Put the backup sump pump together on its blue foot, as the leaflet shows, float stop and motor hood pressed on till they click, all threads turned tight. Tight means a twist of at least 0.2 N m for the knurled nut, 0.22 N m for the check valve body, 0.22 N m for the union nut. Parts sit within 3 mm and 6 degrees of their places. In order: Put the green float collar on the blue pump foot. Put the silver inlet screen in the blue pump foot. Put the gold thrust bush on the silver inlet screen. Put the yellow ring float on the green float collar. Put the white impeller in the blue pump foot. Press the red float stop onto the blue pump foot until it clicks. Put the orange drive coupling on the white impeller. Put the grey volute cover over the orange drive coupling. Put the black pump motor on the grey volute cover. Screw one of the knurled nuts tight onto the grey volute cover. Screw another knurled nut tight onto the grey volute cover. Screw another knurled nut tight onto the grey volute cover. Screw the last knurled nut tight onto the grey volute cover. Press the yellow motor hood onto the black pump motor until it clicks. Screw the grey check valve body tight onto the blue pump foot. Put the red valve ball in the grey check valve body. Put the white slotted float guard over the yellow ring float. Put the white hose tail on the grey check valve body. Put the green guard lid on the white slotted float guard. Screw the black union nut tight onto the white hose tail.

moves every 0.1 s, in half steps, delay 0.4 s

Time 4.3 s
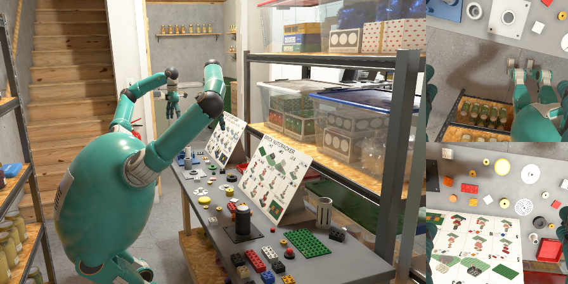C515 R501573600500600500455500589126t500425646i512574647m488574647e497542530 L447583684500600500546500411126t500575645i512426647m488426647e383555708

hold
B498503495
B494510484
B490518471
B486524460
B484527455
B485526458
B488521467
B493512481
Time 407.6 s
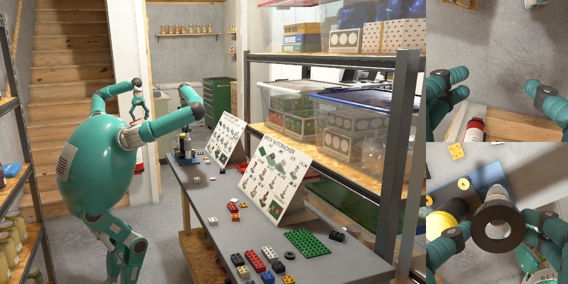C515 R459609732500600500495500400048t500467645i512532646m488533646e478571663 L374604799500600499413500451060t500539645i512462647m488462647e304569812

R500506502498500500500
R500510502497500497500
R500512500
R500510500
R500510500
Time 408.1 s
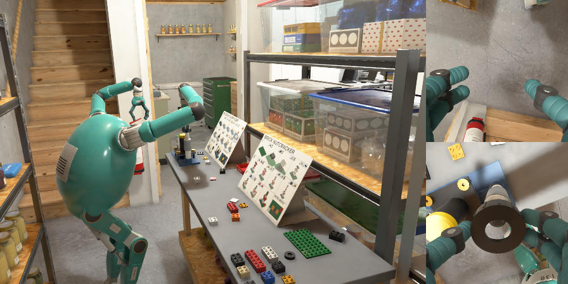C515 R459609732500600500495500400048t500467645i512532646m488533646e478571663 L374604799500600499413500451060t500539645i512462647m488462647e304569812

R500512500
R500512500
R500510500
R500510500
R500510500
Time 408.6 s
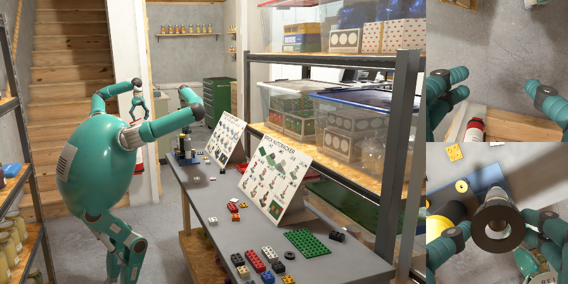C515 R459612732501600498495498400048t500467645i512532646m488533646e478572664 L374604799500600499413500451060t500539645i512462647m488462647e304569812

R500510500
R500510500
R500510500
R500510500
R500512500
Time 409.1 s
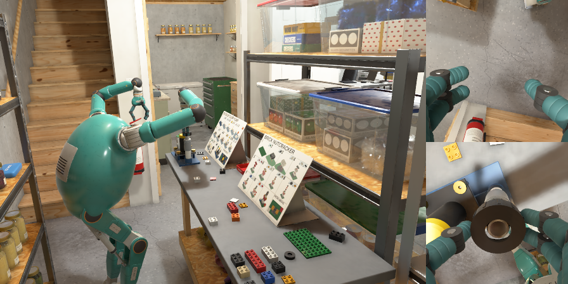C515 R459615732501600498495498400048t500467645i512532646m488533646e478574664 L374604799500600499413500451060t500539645i512462647m488462647e304569812

R500512500
R500510500
R500510500
R500510500
R500512500
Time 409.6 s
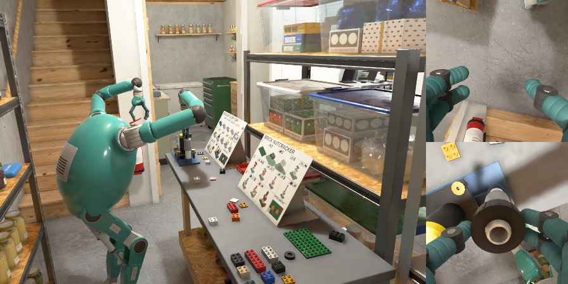C515 R459618732501600498495498400048t500467645i512532646m488533646e479575663 L374604799500600499413500451060t500539645i512462647m488462647e304569812

R500512500
R500510500
R500510500e500500498
R500508500e501500496
R500500500
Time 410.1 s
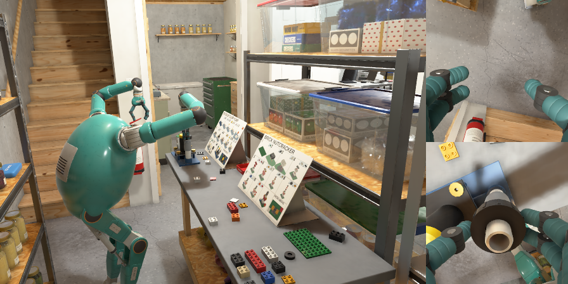C515 R459621732501600498495498400048t500467645i512532646m488533646e479577663 L374604799500600499413500451060t500539645i512462647m488462647e304569812

hold
hold
hold
hold
hold
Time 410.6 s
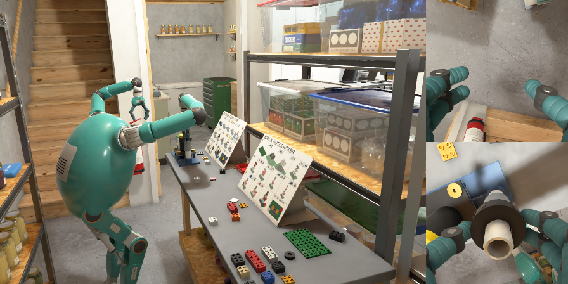C515 R459622732501600498495499400048t500467645i512532646m488533646e479577663 L374604799500600499413500451060t500539645i512462647m488462647e304568812

R500502500501500502500
R499502498503506503500
R499502498504544501500
R500502500502584500500
R500502500500604502500
R498502500500608502500e497488497
R498502500500606500500
R498502500500606500500e495482497
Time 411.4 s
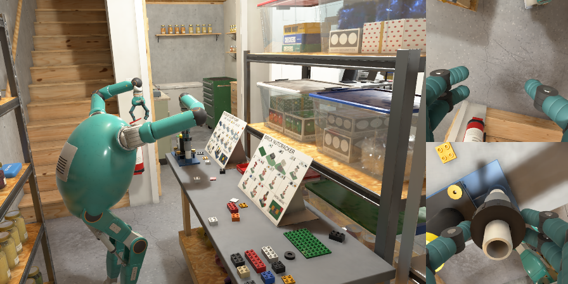C515 R459623732500600500482500402048t500467645i512532646m488532646e480577661 L374604799500600499413500451060t500539645i512462647m488462647e304568812

R498502500500606500500
R498502500500606500500
R498502501500606500500
R498502501500606500500e495484497
R498500501500606500500
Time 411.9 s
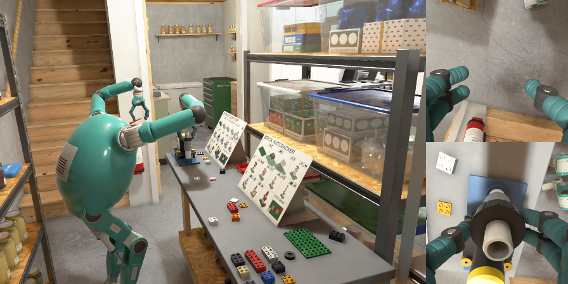C515 R459623732500600501408500461048t500467645i512532646m488532646e479574660 L374604799500600499413500451060t500539645i512462647m488462647e304568812

R498500501500604500500
R500500502500606500500e494482500
R500500502500606500500
R500500502500606500500
R500500502500606500500
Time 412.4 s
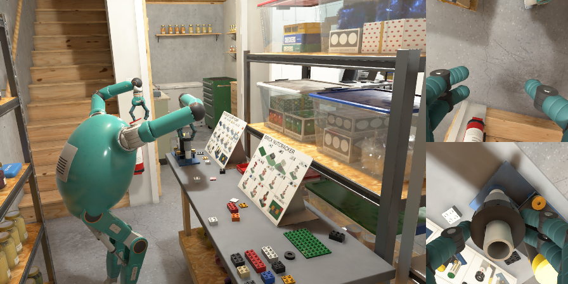C515 R459623732501600501417500556048t500467645i512532646m488532646e478571659 L374604799500600499413499451060t500539645i512462647m488462647e304569812

R500500502500606500500e492482500
R500500502500606500500
R500500500500608500500
R502500500500606500500e494484500
R502500500500606500500
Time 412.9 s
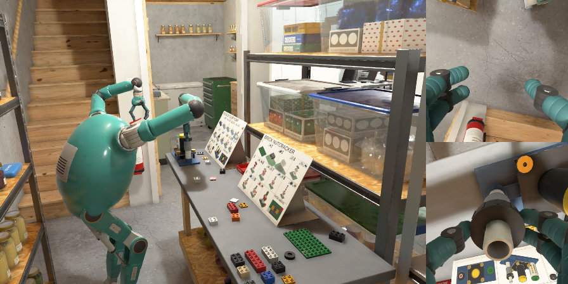C515 R459623732501600501502499600048t500467645i512531646m488532646e477567659 L374604799500600499413500451060t500539645i512462647m488462647e304568812

R500500500500606500500
R500500500500606500500e492484500
R502500500500606502500
R500500500500606502500
R500498500500606500500e490480499
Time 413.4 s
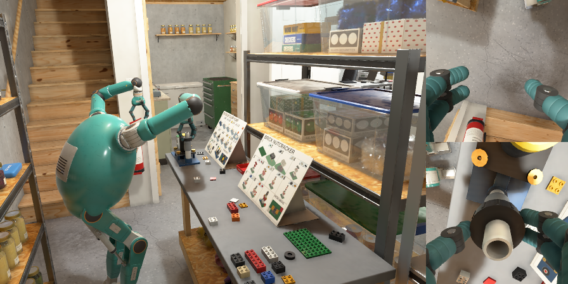C515 R459623732501600500585499553048t500467645i512531646m488532646e475563659 L374604799500600499413500451060t500539645i512462647m488462647e304568812

R500500500498608500500
R500498500500600500500
R500498500500562500500
hold
hold
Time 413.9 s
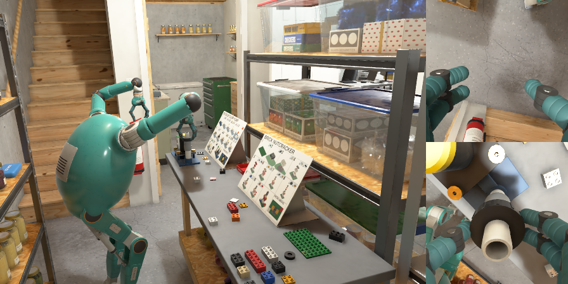C515 R459623732500600500590500457048t500467645i512531646m488532646e473559659 L374604799500600499413500451060t500539645i512462647m488462647e304568812

hold
Rt500509498i500493498m500494499
Rt500499500i500499500m500499500
Rt500498500i500501500m500501500
Rt500498500i500503500m500503500
R500500500t500497500i500504500m500504500
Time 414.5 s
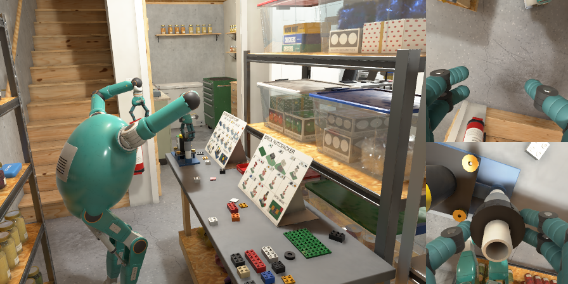C515 R459623732500600500561500421049t500466645i512532646m488533646e472557659 L374604799500600499413500451060t500539645i512462647m488462647e304568812

Rt500496500i500505500m500505500
Rt500497500m500503500
Rm500502500
R500500500500476500500
R500500500500434500500e504508499
R500500500500404500500
R500500500500394500500
R500500500500394500500e506512500
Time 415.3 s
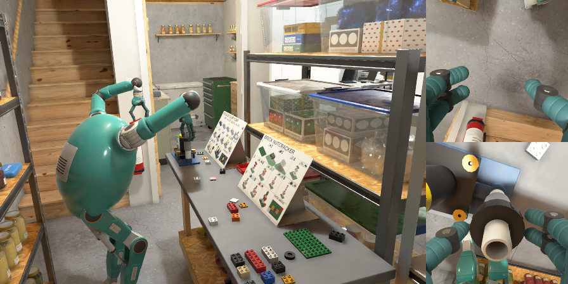C515 R459623732500600500561500421060t500461645i512538646m488538646e472557659 L374604799500600499413500451060t500539645i512462647m488462647e304568812

R500500500500394500500
R500500500500394500500
R500500500500394500500e506512500
R500500500500392500500
R500500500500392500500
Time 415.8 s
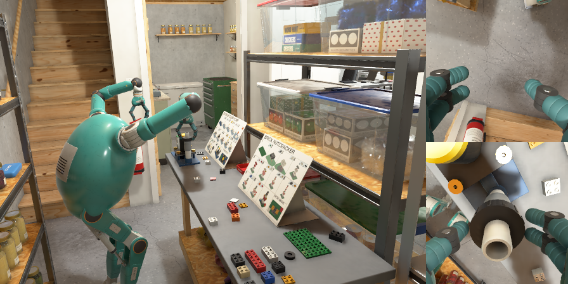C515 R459623732501600500600499491060t500461645i512538646m488538646e474560659 L374604799500600499413500451060t500539645i512462647m488462647e304568812

R500502498500394500500e507516498
R500500500500394500500
R500498500500394500500
R500500500500392500500e504510499
R500500500500392500500
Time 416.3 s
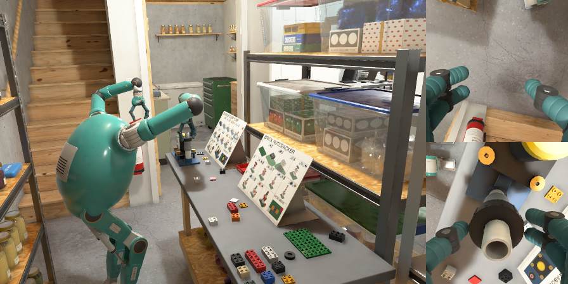C515 R459623732501600500561499579060t500461645i512538646m488538646e476565659 L374604799500600499413500451060t500539645i512462647m488462647e304568812

R500500500500394500500
R500502500500394500500e506516501
R500500500500394500500
R500500500500392500500e503510503
R500500500500392500500
